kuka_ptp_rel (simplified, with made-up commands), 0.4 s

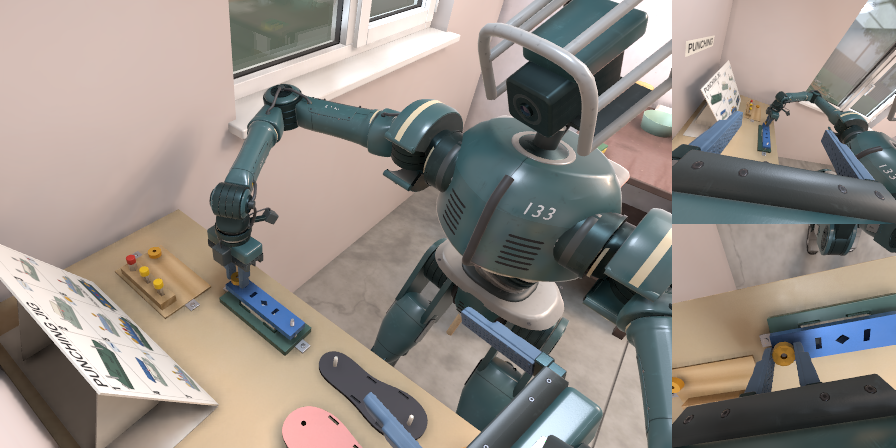R joints 79 74 -90 111 -97 81 -153, 402 -358 66, 0 0 -100, -17 98 0, 27. L joints 72 31 -25 77 -54 89 -28, 497 123 443, -13 -98 -18, -96 8 27, 110. Torso joints 368. Base. Camera 722 197 782, -56 -51 -66, -73 68 9

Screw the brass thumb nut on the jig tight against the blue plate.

R: PTP_REL {A1 3.42, A2 0.03, A3 -3.55, A4 0.13, A5 0.79, A6 -0.58, A7 24.85}
R: GRIP(0.2)
L: PTP_REL {A1 0.34, A2 -0.07, A3 -0.03, A4 -0.23, A5 0.02, A6 0.08, A7 0.15}
SET_torso({t1 -2.2})
